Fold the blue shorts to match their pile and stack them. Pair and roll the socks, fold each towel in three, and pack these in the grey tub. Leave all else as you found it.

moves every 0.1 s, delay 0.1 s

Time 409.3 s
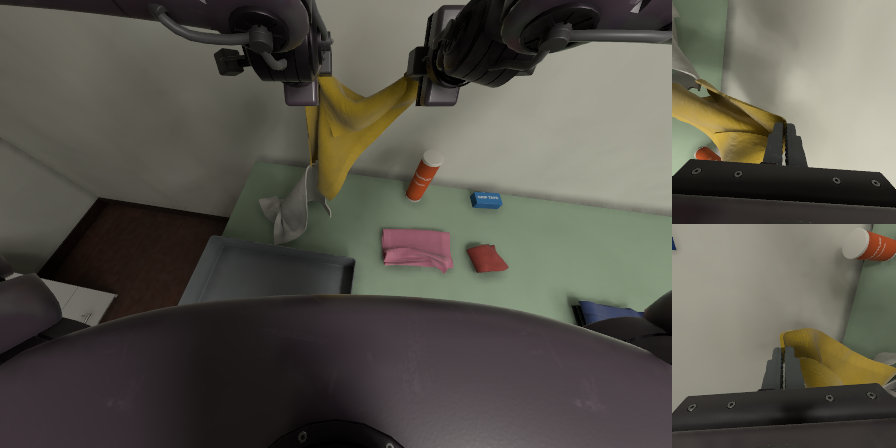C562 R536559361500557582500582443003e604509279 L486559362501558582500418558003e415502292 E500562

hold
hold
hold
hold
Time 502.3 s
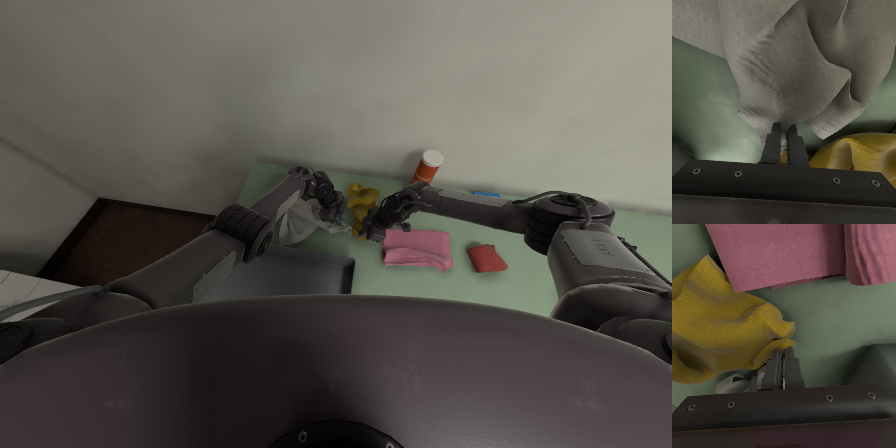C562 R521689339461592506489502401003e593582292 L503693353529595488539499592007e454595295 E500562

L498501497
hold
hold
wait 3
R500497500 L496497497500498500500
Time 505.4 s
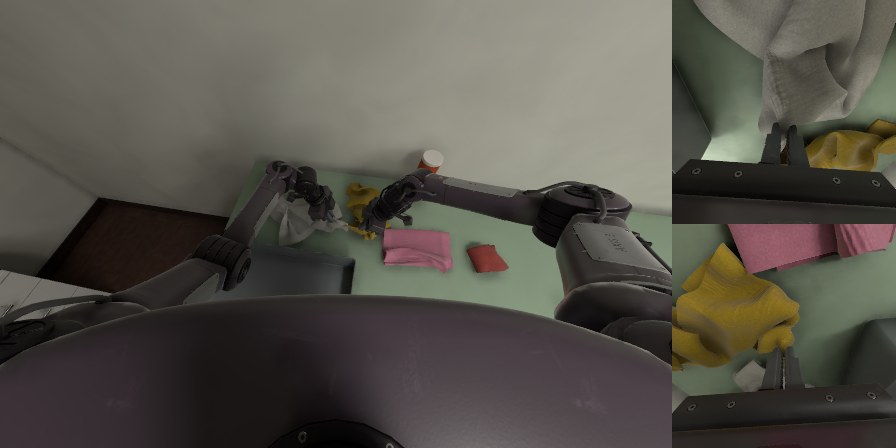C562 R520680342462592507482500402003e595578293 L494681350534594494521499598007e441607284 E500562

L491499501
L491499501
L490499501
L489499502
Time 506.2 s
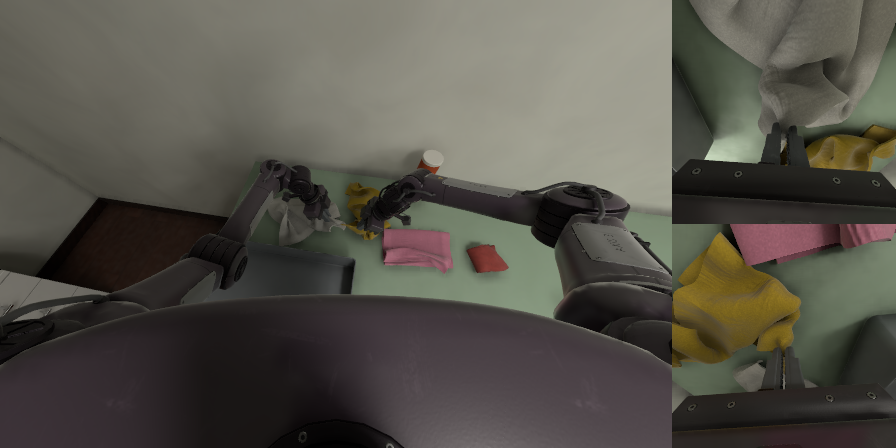C562 R519680342461592508482501402003e594579293 L491680351536593493520500598007e439606285 E500562

L485499503
L485499503
L484499503
L484499503
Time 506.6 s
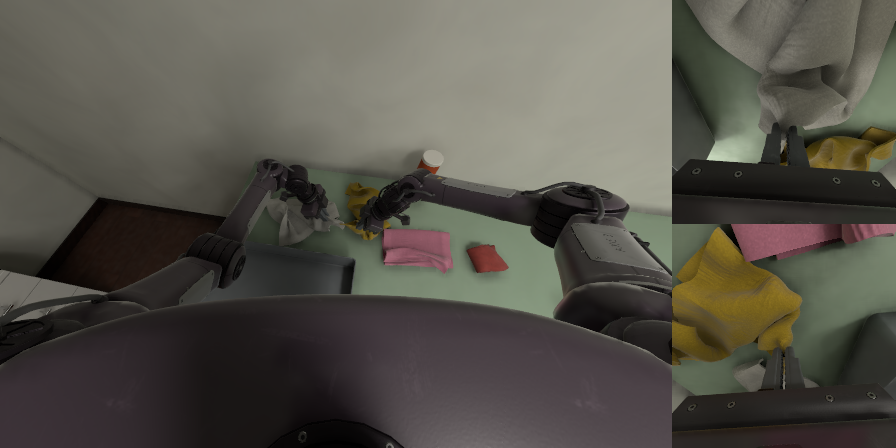C562 R518680342460591508483501402003e594579293 L489680351536593493520500598007e438606285 E500562

L483499504500498504500
L482499504
L482499504
L481499504
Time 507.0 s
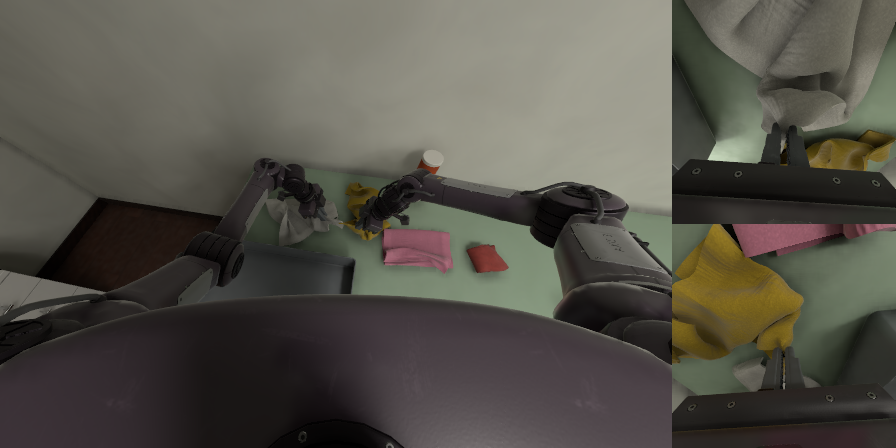C562 R517680342459591508483501402003e594579293 L487680351537593492520501598007e438605286 E500562

L481499505
L480500505
L479500505
L478499505501498505500
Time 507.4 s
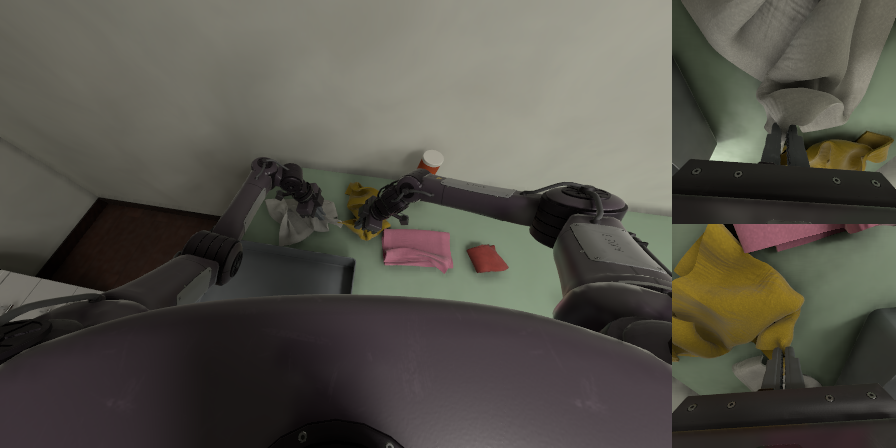C562 R517679343458591508483501402003e594579293 L486680352538592492520501598006e437605286 E500562

L478499505
L478500505
L479499505502498506500
L480499505
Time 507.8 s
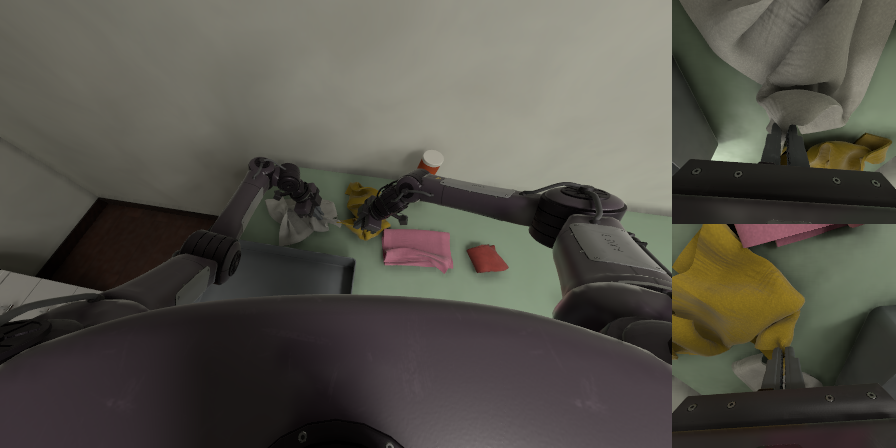C562 R516679343458590509483501401003e594579293 L484680352538592491520501598007e436605286 E500562

R521505494
hold
hold
R521505494494501493500 L480499505508498505500
R521504494491501494500 L479499506515498504500
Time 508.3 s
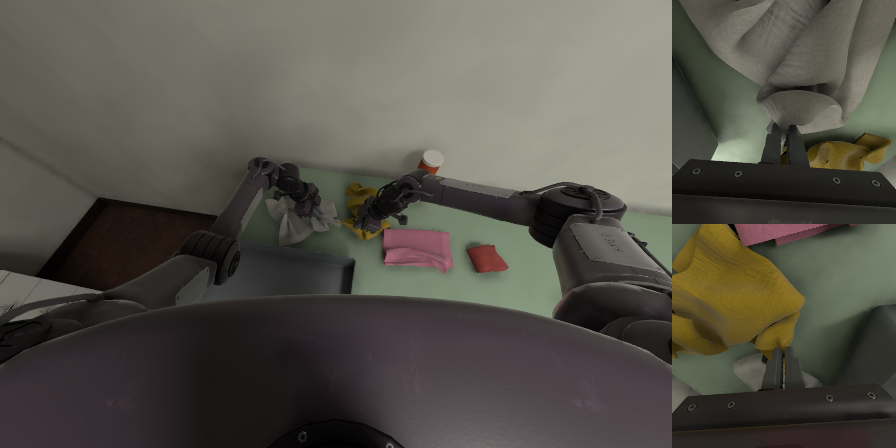C562 R516679343458590508483501401003e593579293 L484680352539592493520499598007e435607284 E500562

R519502494490500495500 L481498504517498502500
R518502494489500495500 L482498504517498502500
R518502495489500496500 L482498505517497502500
R518502495490500496500 L482498505517497502500
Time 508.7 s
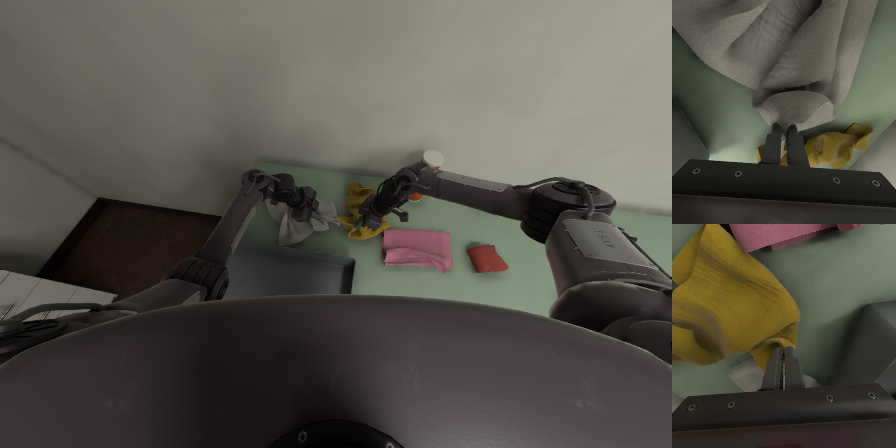C562 R517679343457590497483488402003e589579296 L483679353542590514519477595006e427614270 E500562

R518502495490500496500 L482498505518497502500
R518501495489500496500 L481497506518496502500
R518501494489500496500 L481497506517496501500
R518501494490500495500 L480498506517496501500
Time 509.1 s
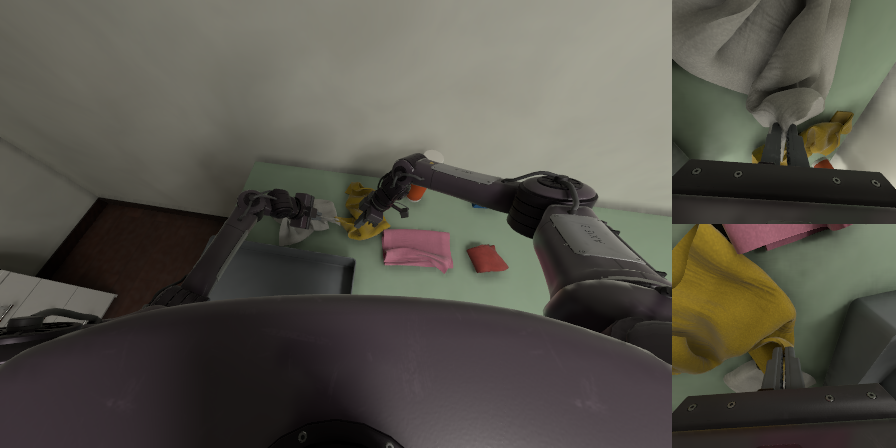C562 R517678343455588485484476404003e584579299 L483678352546582534517454587006e419617257 E500562

R518502495490499495500 L480498506518496502500
R518502495490499496500 L480497507518495502500
R518501495490500496500 L480498507518495501500
R518500495490500496500 L480498507517495501500
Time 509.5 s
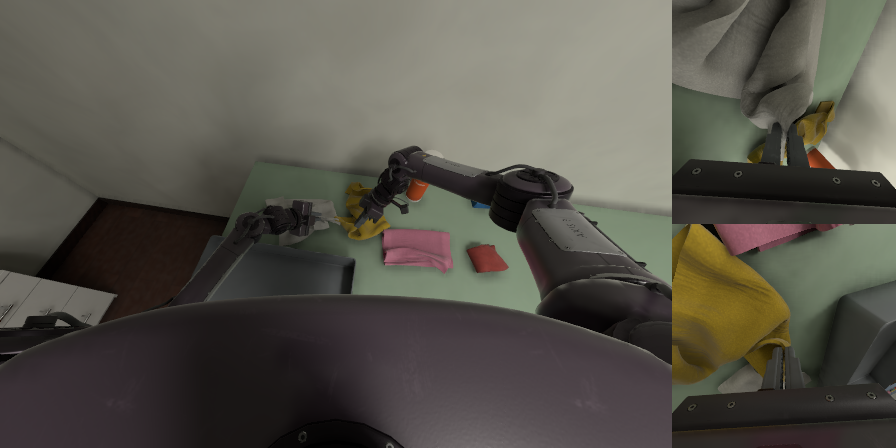C562 R517678343453585475485464408003e576579303 L483678352550570552514435574006e414617247 E500562

L479498508511495502500
hold
hold
hold
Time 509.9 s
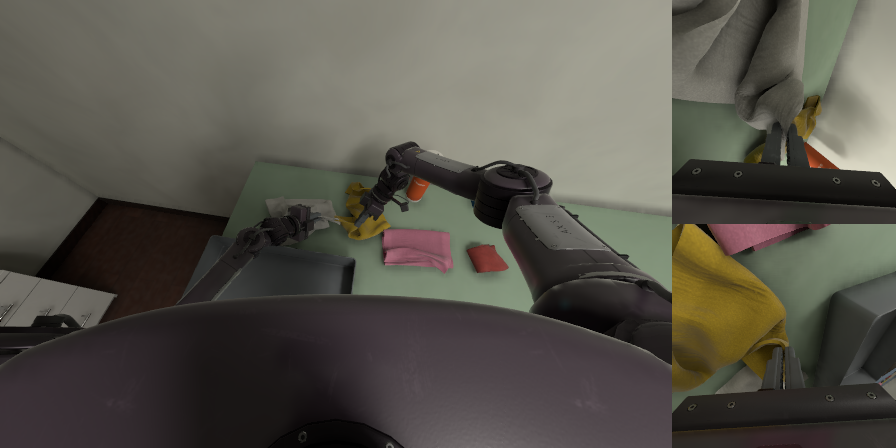C562 R517677343453583470485459410003e572579304 L483677352552562559513426567006e414617244 E500562

hold
R518502494504499494500 L479499507497494505500
R518502494510499493500 L477498507493494506500
R519501494512500492500 L477497507491495507500e501499511
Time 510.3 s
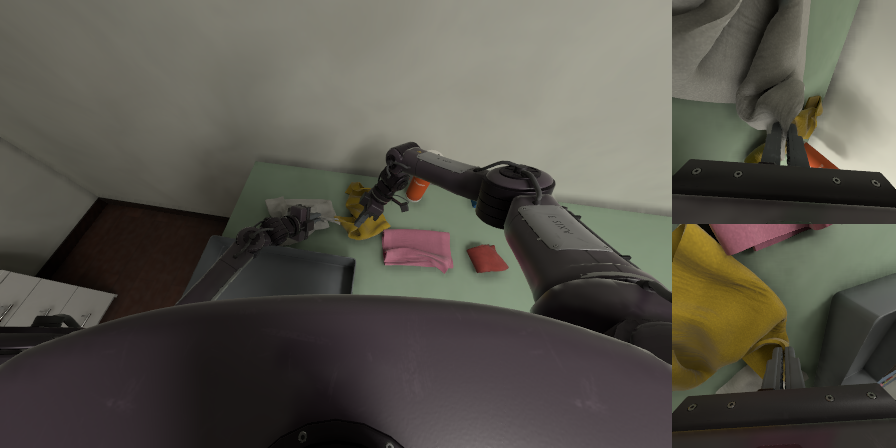C562 R517677343453585475485464408003e580579301 L483677352551565556513429570006e414617246 E500562

R519501495512500492500 L477498507490495507500
R519502495513500492500 L477498507490495507500
R519502495513501492500 L476499507490495507500
R519502495512501492500 L476499507490495507500
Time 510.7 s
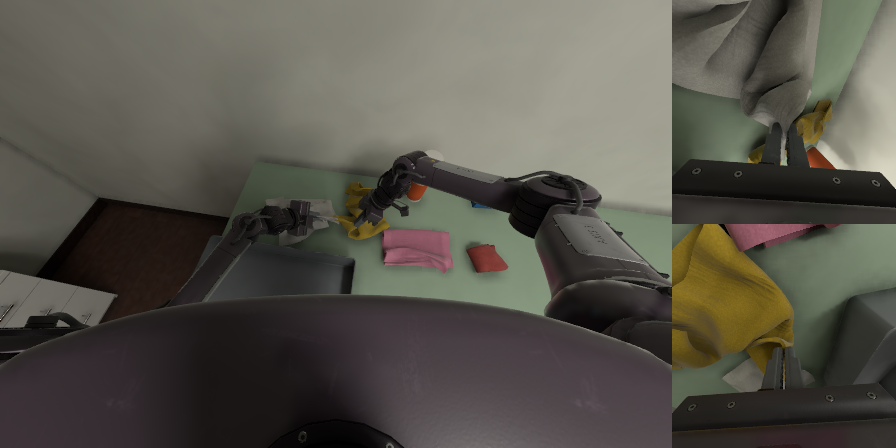C562 R516676343456590494484485402003e591579296 L481676352549575545516442580006e415617251 E500562

R520503495512501491500 L476498506489495507500
R501495500515499497500 L496497497489500503500
R500498499509500498500 L499498498493500501500
hold
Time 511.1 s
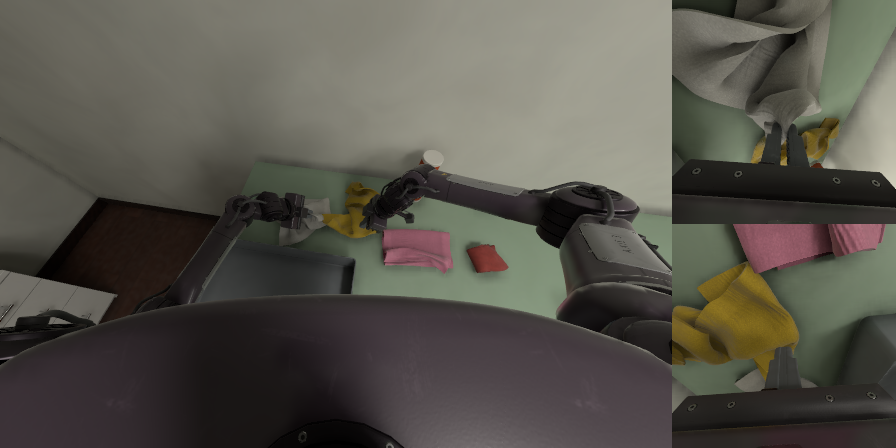C562 R521677342464593511482505402000e598578291 L475676353541584535516455588006e417616258 E500562

hold
hold
R500499499
hold
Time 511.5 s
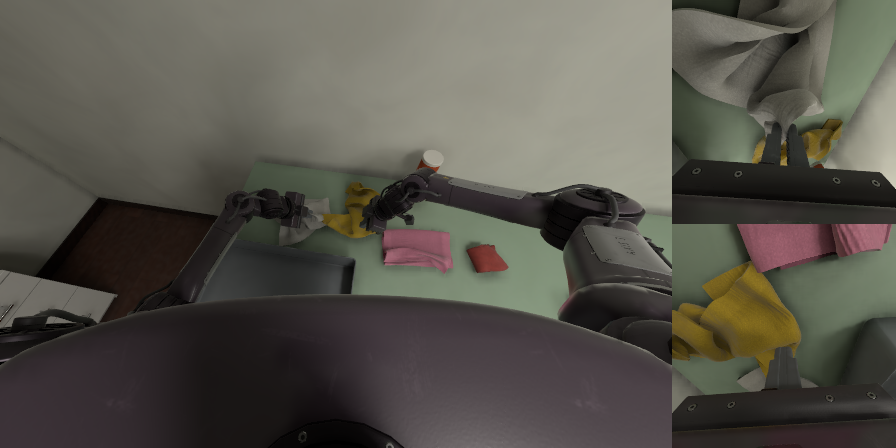C562 R521677342465593512482506402000e598578291 L475676353541584534516456588006e417616258 E500562

R500499499500500500540
R496499500500500500540 L499502499498500501500
R492500502500500499540 L499505499495500501500
R486500505499499499540 L499508499492500501500
R481500506498499498540 L498511500489500502500
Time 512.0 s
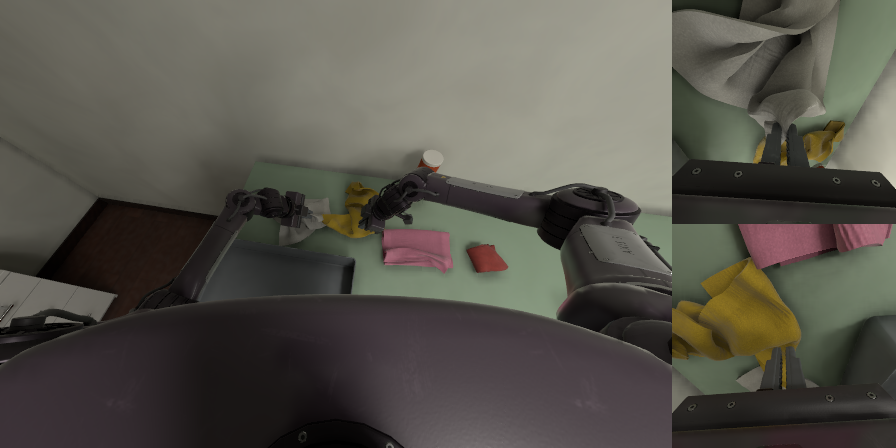C562 R519677343465593512482506402019e594579293 L475678353541586530517461590006e418615262 E500562

R480501507498499498540 L497513500488500503500
R480501507498499498529 L498512500488500502500
R480500506498499498500 L498512499488500502500
R480500506499499498500 L498512499488500502500
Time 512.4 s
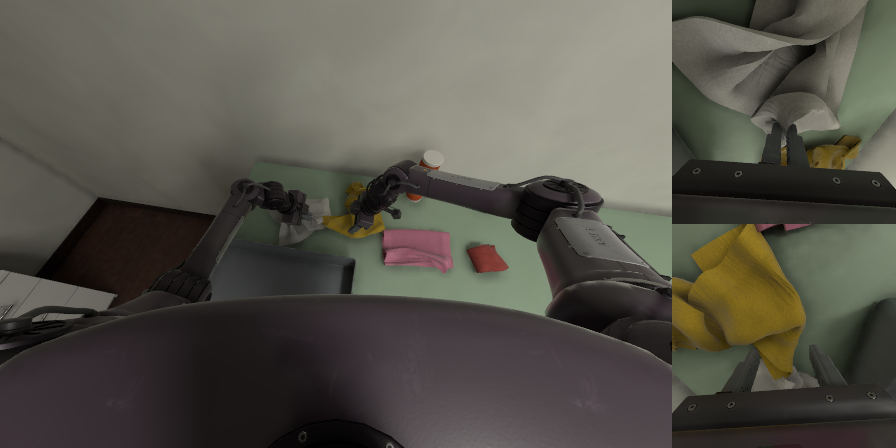C562 R510678346468594508484503401070e584580298 L474684354538591515517477596006e424612272 E500562

R484500505499500499500 L498510499490500502500
R489500504499500499500 L499507499493500502500
R494499502 L500504498
hold
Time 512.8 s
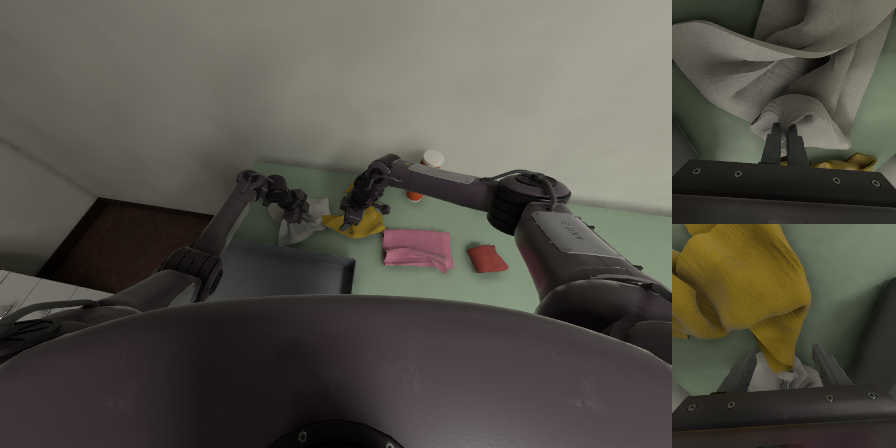C562 R504678349469595506485501401070e577580301 L474688354536593503518490598006e428608280 E500562

L500500497499500500500
hold
hold
R500500499
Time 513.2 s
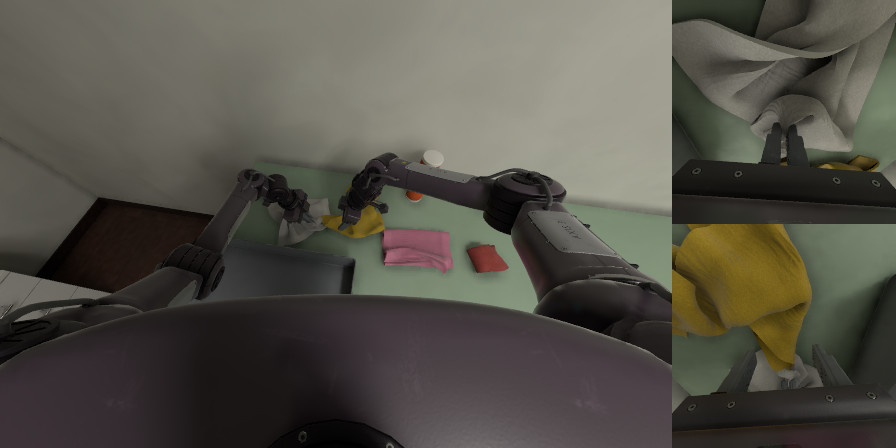C562 R504678349470595506485501401070e577580301 L473688354536593502518491598006e428608280 E500562

hold
hold
R501499498
R502499498
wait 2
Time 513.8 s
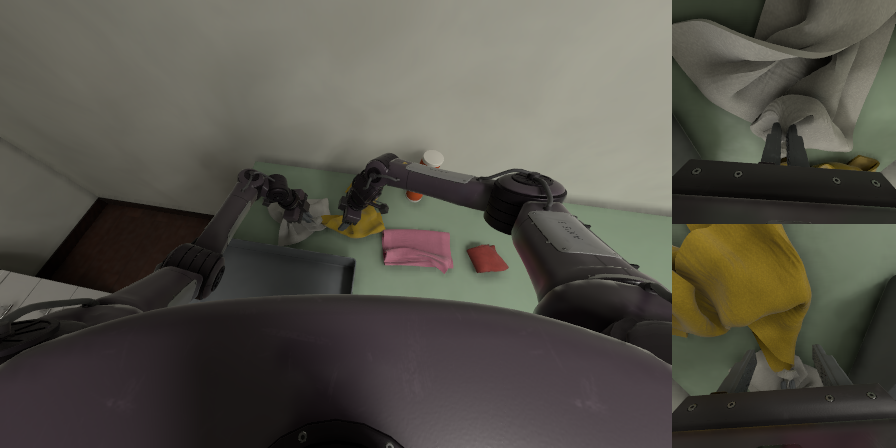C562 R504678348470595506485501401070e578580301 L474688354536593502518491598006e428608280 E500562

hold
R498502501500500499510
R495506504499501499500
R493511506499502499500
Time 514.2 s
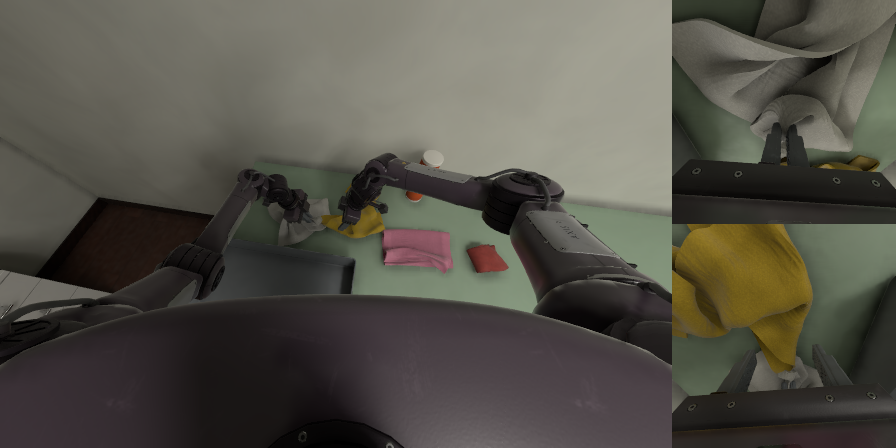C562 R503679350470595505484501401071e575581302 L473688354536593502518491598006e428608280 E500562

R493514506499502498500
R493516505
R494516504500501498500
R495517501
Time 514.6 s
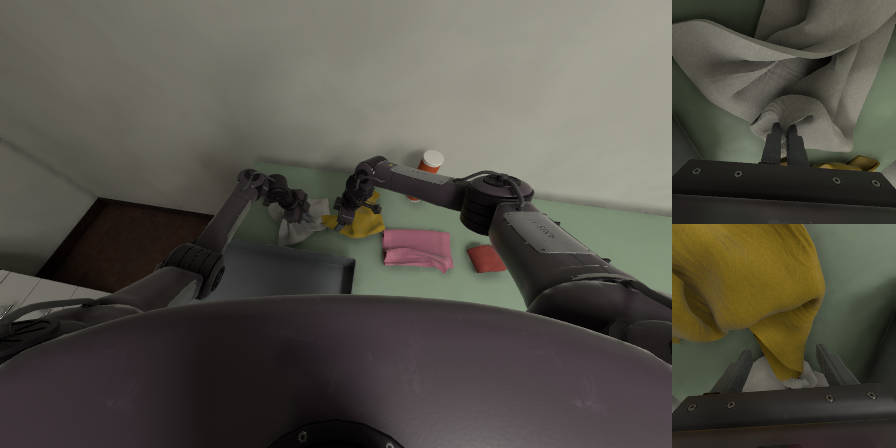C562 R500687352473596505482500402080e566584302 L474688354536593502518491598006e428608280 E500562

R496516499500500499500
R498513499500500499500
R499509500500500499500
R499504499
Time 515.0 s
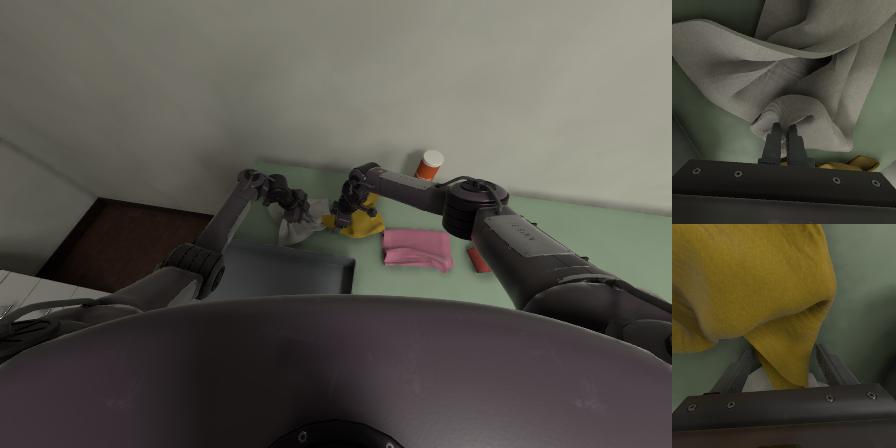C562 R499693353475597504482500402080e559586302 L474688354536593502518491598006e428608280 E500562

hold
hold
hold
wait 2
R502499499
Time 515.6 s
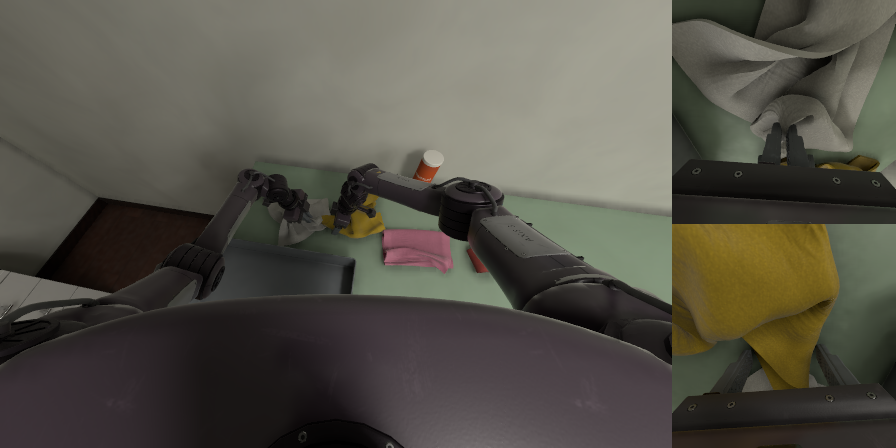C562 R498693353475597504482500402080e558586301 L474688354536593502518491598006e428608280 E500562

hold
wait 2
R500499498
R500500498
hold
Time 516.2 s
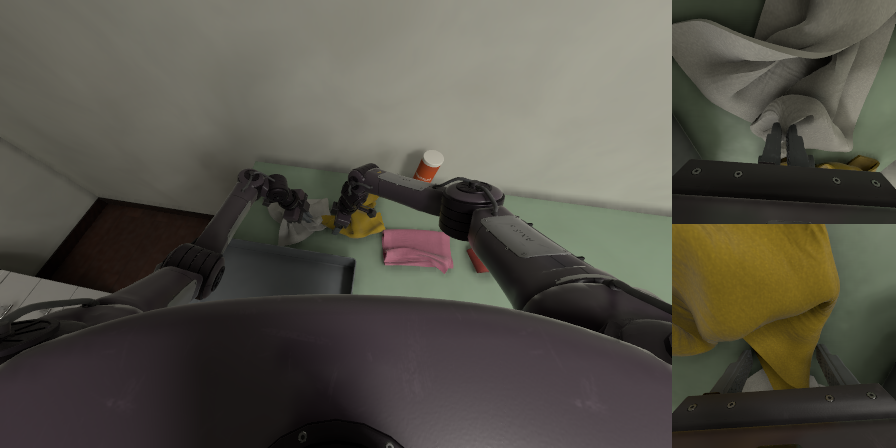C562 R499693353475597504482500402080e559587301 L474688354536593502518491598006e428608280 E500562

R500501499
hold
hold
hold
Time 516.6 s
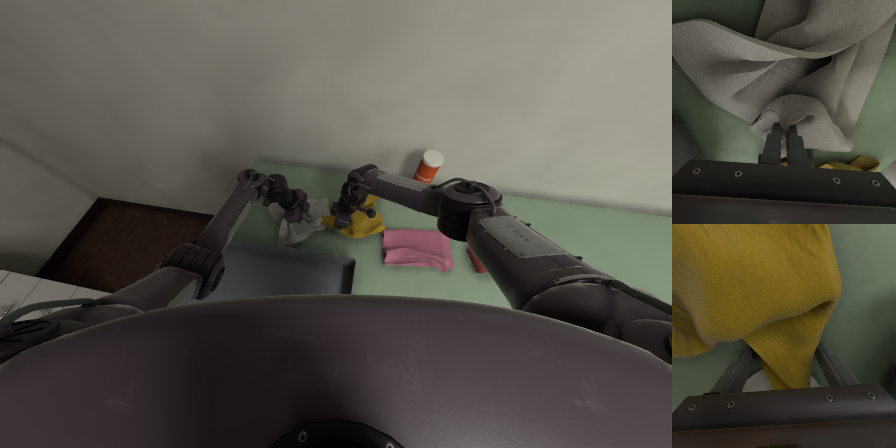C562 R498694353475597504482500402080e558587301 L474688354536593502518491598006e428608280 E500562

hold
R501499498500500500460
R501499498500500500460
R501499499500500500460
hold
R500499498500500500460
R500499498500500500490
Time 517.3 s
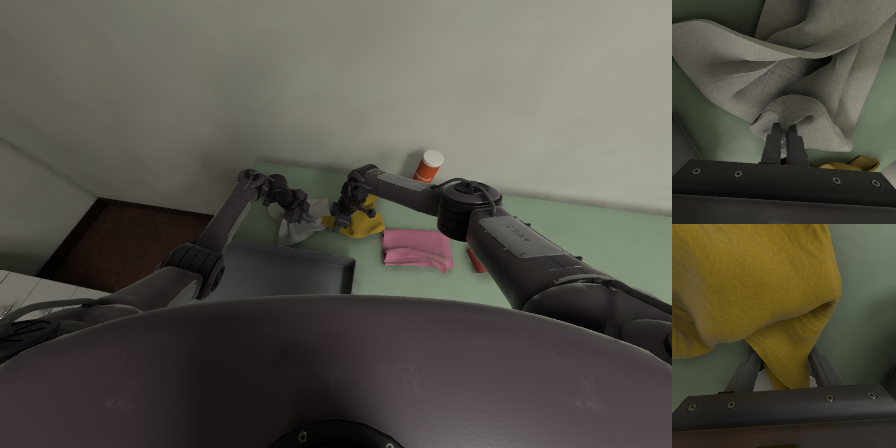C562 R499694353475597504482500402044e558587301 L474688354536593502518491598006e428608280 E500562

R500499499500500500490
R501499499500500500490
R501499499500500500490
R501499498500500500490
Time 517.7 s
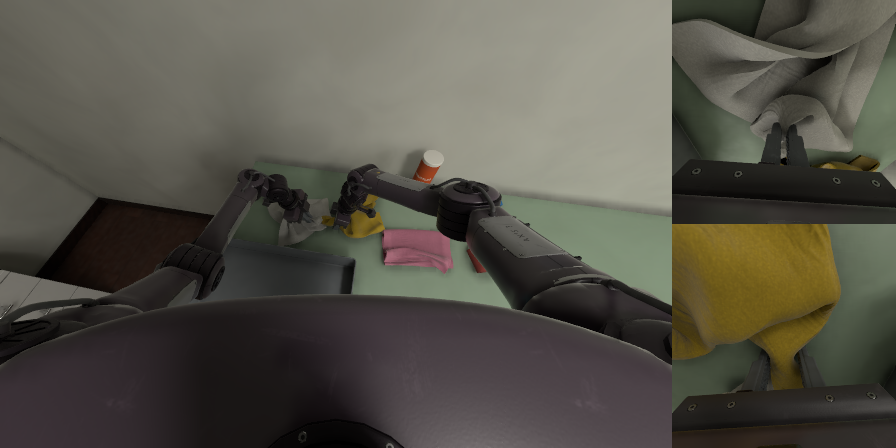C562 R499694353475597504482499402036e558587301 L474688354536593502518491598006e428608280 E500562

R500499498501500500490
R500499499501500500490
R501499499500500500490
R501499498500500500490
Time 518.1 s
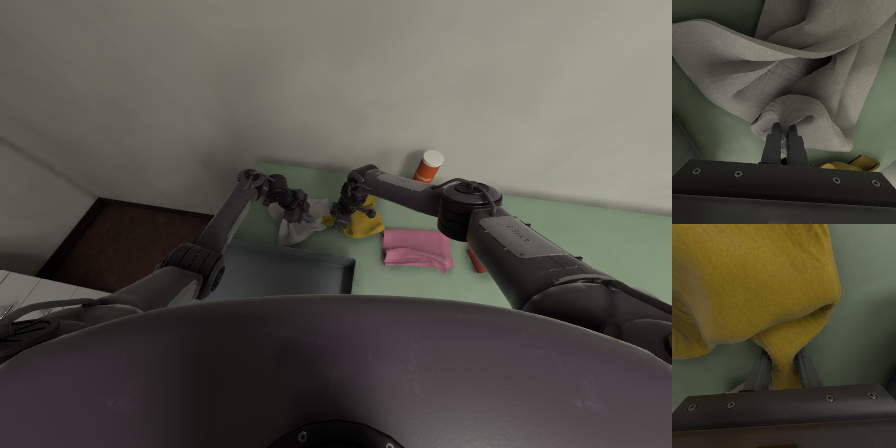C562 R498694353475597505482500402030e558587301 L474688354536593502518491598006e428608280 E500562

hold
hold
hold
R500499499500500500490
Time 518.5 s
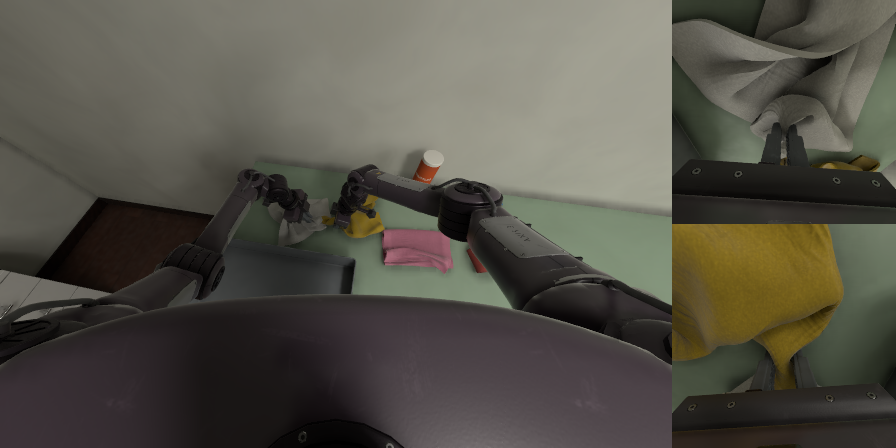C562 R499694353475597505482500402020e558587301 L474688354536593502518491598006e428608280 E500562

R500499499500500500490
R501499499500500500494
R501499499500500500494
R501499499500500500494
hold
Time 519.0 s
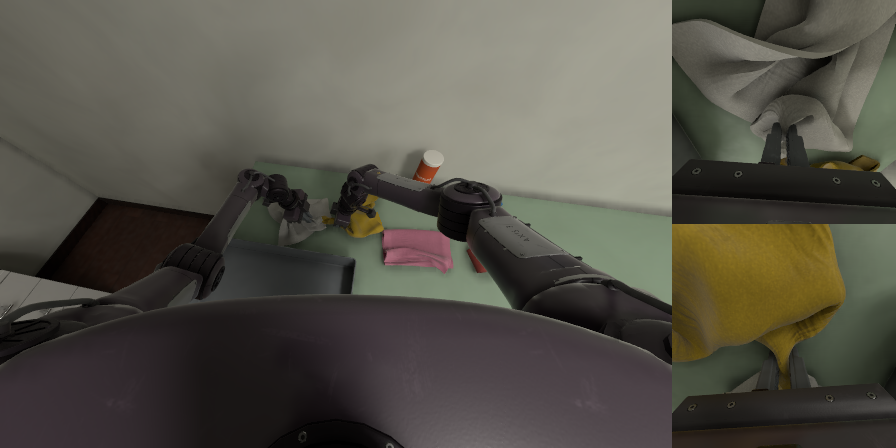C562 R499694353475597504482500402010e558587301 L474688354536593502518491598006e428608280 E500562

R500499498500500500495
hold
hold
hold
R501499499
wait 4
R502496497501497500500 L499499499499497502500
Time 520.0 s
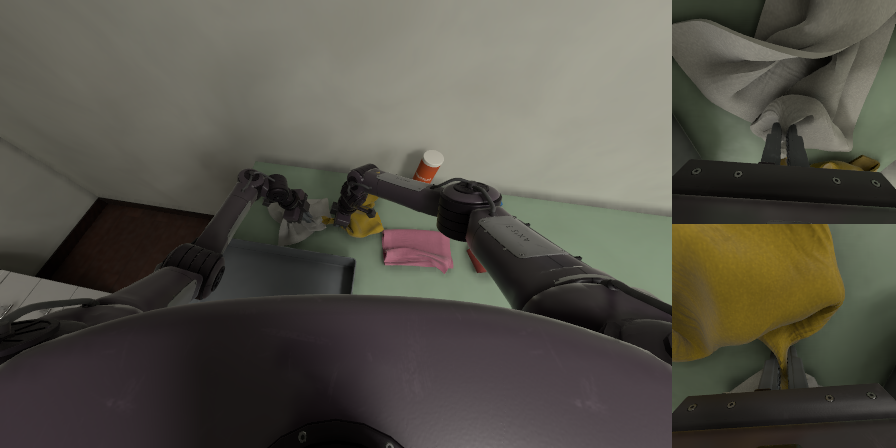C562 R498694353475597504482500402008e558587301 L474688354536593502518491598006e428608280 E500562

R504492496501494499500 L498497499498494503500
R506489495502490497500 L498494498496490505500
R506486494502487497500 L497492499495487506500
R507485494502487497500 L497492499495487506500
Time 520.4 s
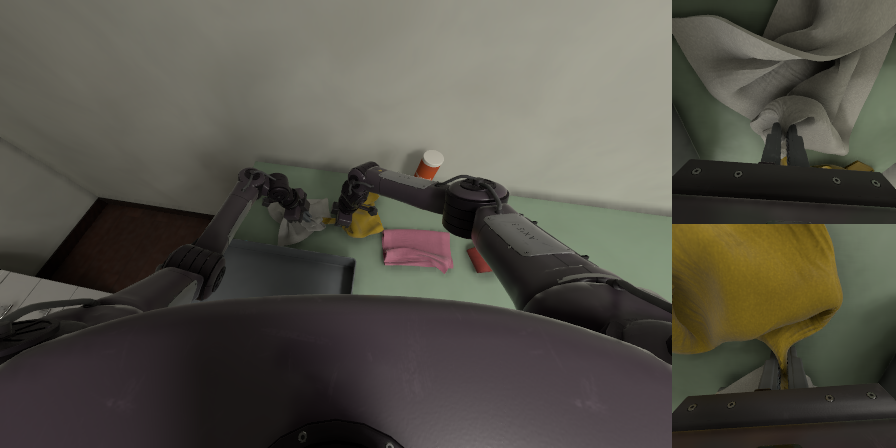C562 R500690351477597504493502400008e562584303 L473686354530595502507496600006e430609280 E500562

R508485494502487496500 L497491500496487506500
R508485494503486496500 L497491499496486506500
R508484494502486496500 L496492499495486506500
R509484494502487496500 L495492499495486507500
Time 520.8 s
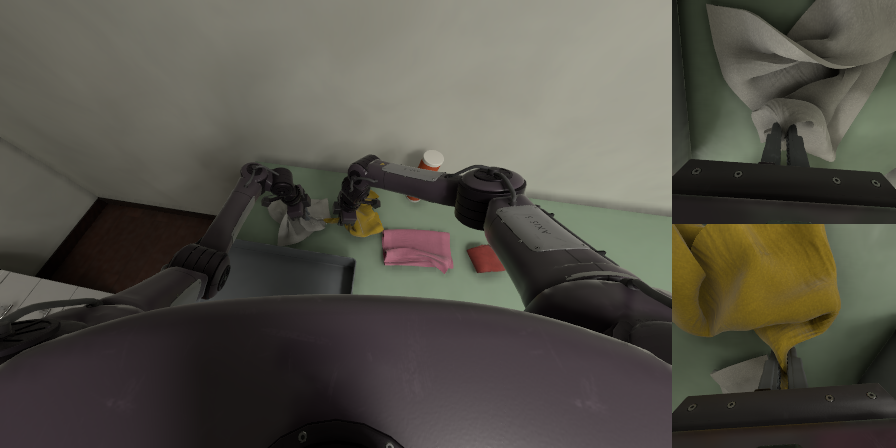C562 R502684349481598503514506401008e565579305 L472683354522597501487502599006e432608281 E500562

R510486494502487496500 L494492500495486507500
R510489495502489497500 L493494500497489506500
R510492496501493497500 L492496500498492506500
R510496496
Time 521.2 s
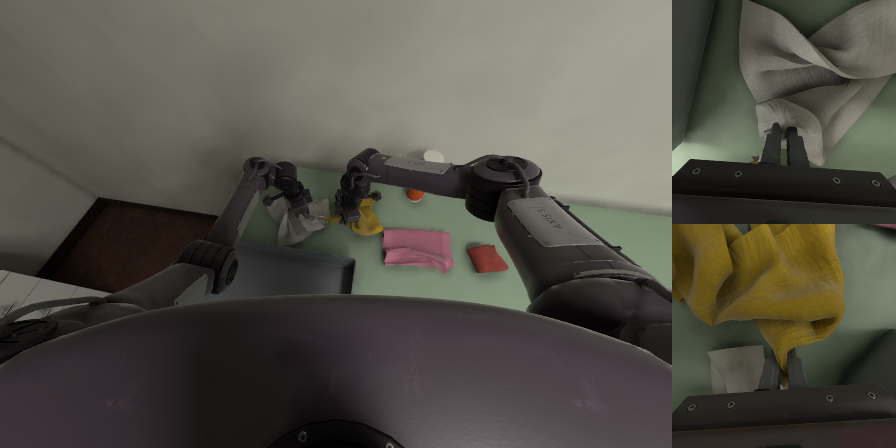C562 R503678348484599503531508405008e568575306 L472680354517598497471508595007e436608282 E500562

hold
hold
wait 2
R510500497 L490501501
R511500497 L488501501
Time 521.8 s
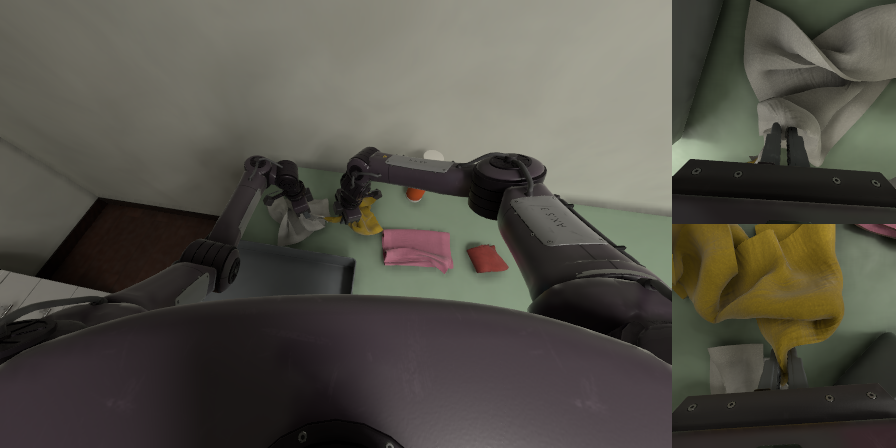C562 R504678348484599503532508406008e568575306 L472679354517599497469508595007e436607283 E500562

R512500497 L487500501
R514500497 L486501501
R515500497 L486501502
R516500496 L485501502
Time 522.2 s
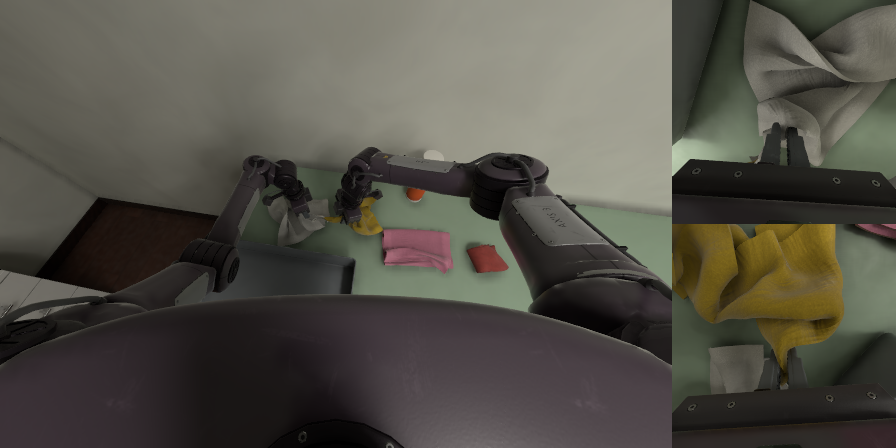C562 R504678348483599504532509406008e569575306 L472679354518598496469509595007e436607283 E500562

R517500496499500497500 L483501502
R517501496 L482502502
R519501496 L481502502501498506500
R520501496 L480502502
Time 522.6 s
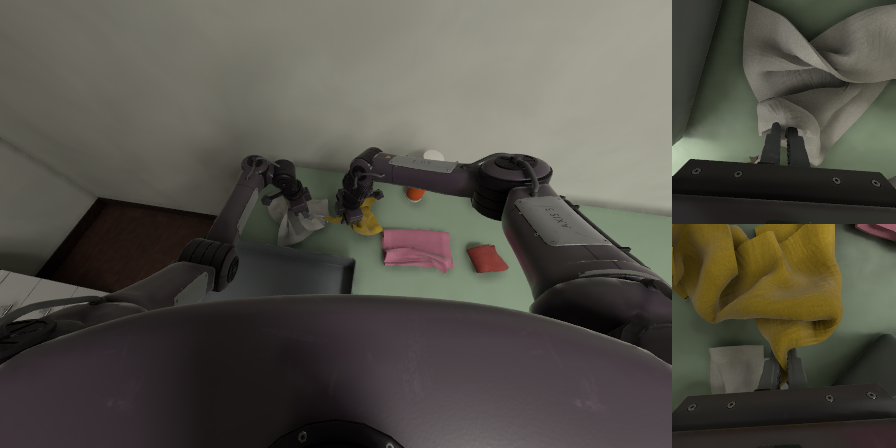C562 R504678347483598504532509406008e570575305 L471679354519598496470509595007e435607283 E500562

R520501496 L480501502
R521501496 L479501503
R521501496 L478502503
R522502495 L479502503
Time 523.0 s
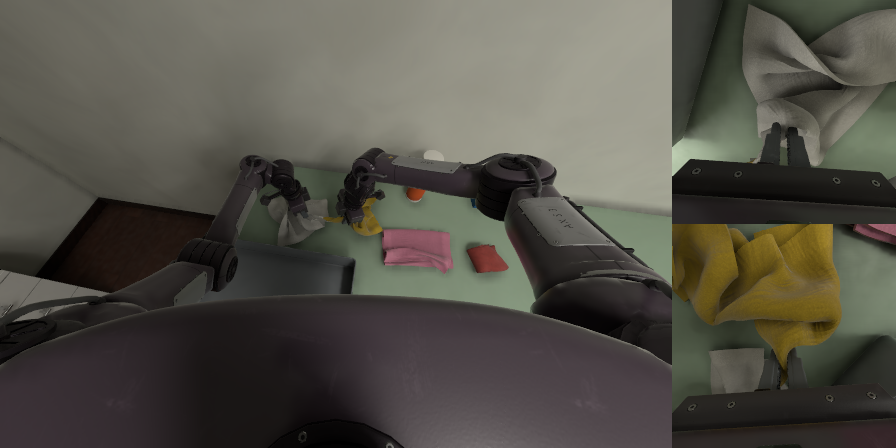C562 R506678347482598504532510406008e572575305 L470679354518598496469509595007e435607283 E500562

R521502496 L480501502
R521502496e502495501 L479501502
R522502495 L478501503
R524502495 L478501503
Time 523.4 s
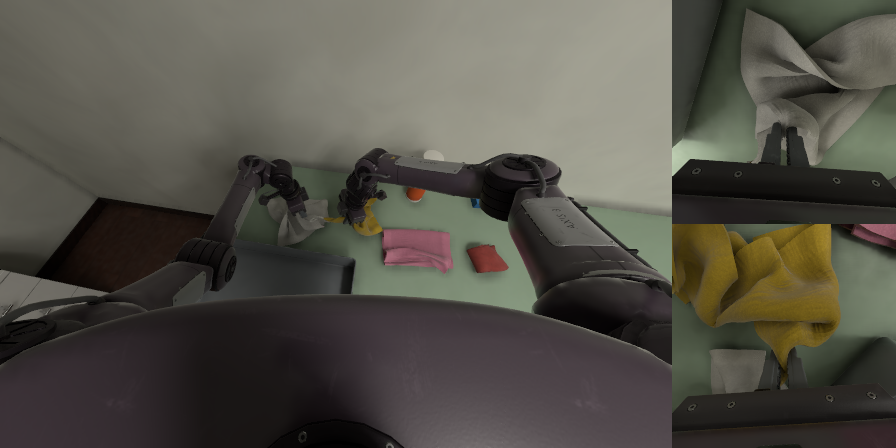C562 R506677347481598504532510406008e573574305 L469679354519598496469510595006e434607283 E500562

R525502496 L477501503
R525503496 L476501503
R526503495 L475501503
R528503495 L474501504
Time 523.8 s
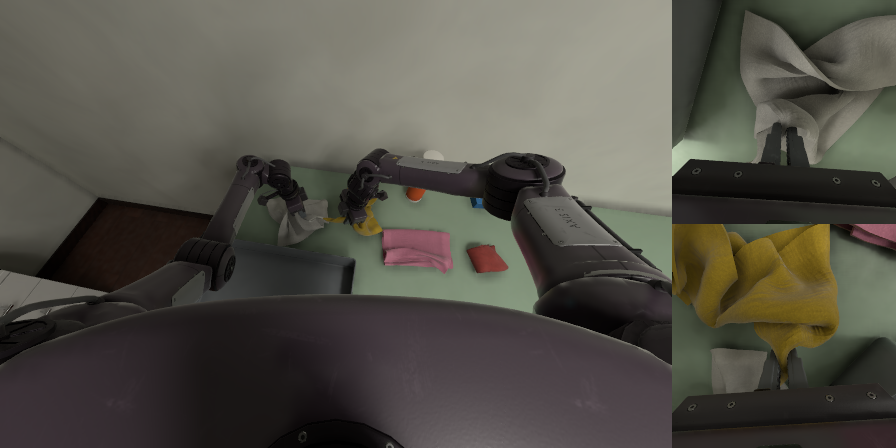C562 R507677347480598504532511406008e574574305 L468679354520598496470510595006e434607283 E500562

R528503495 L474501504
R526503495 L476500504
hold
R523503495
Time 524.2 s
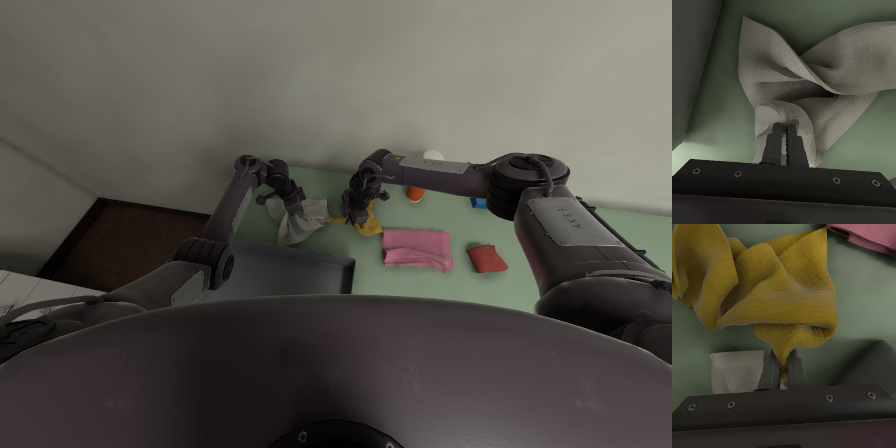C562 R509677347481598504532510406008e575574304 L466679355519598496470510595005e433606283 E500562

hold
hold
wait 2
R523503495 L479501503501494507500
R524503495 L478501503500490507500
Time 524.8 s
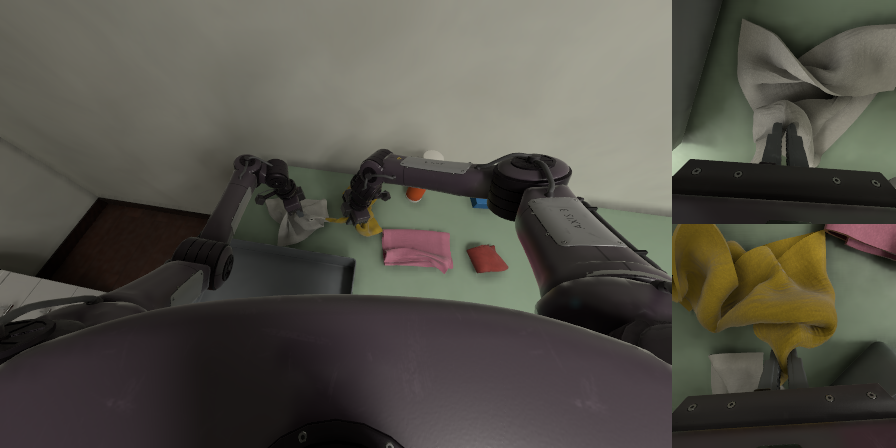C562 R509677346481598504532510406008e576574304 L466679355519598496467510594005e433607283 E500562

R525503495 L477500503500489507500
R526503495 L476500503500489507500
R513499497 L487500502500491503500
R503499498 L497499500499493501500
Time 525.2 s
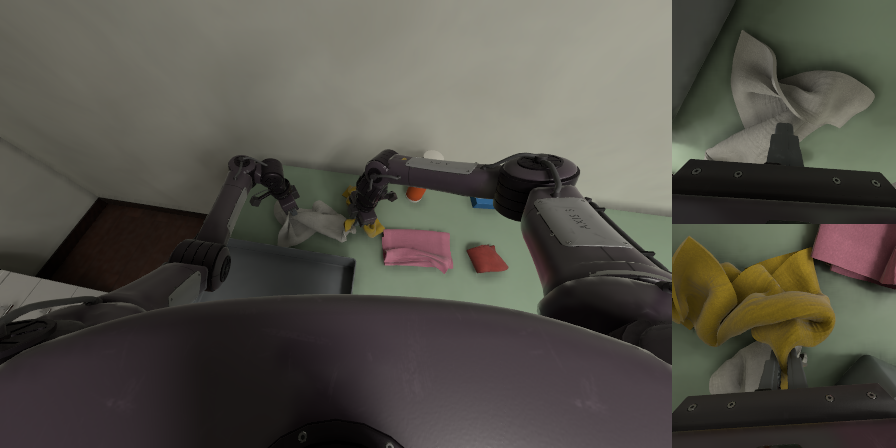C562 R516678345486599503532508406007e578573304 L459680356514599497453509588000e431607283 E500562

hold
hold
R500499499
L500499498
hold
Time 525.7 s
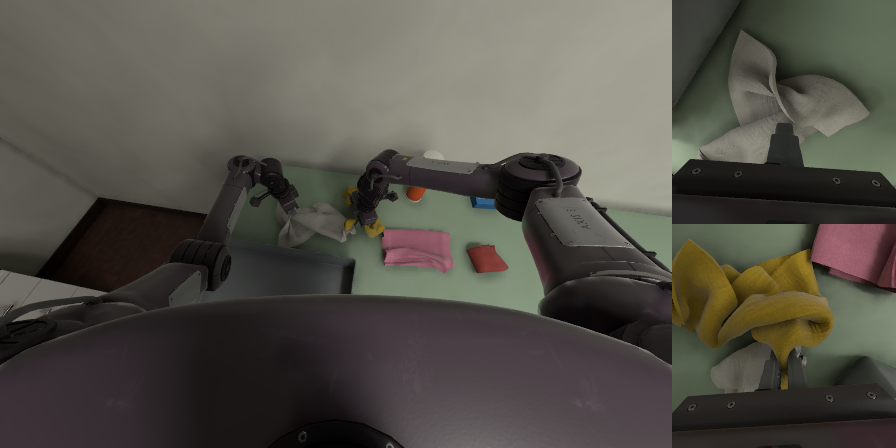C562 R516678345486599503532507406007e578573304 L459680356514599497450509586000e432607283 E500562

hold
R503500497500504502500 L507495497500503500540
R505502495499508504500 L516491495501507500540
R508503494498512506500 L525489493502511500540
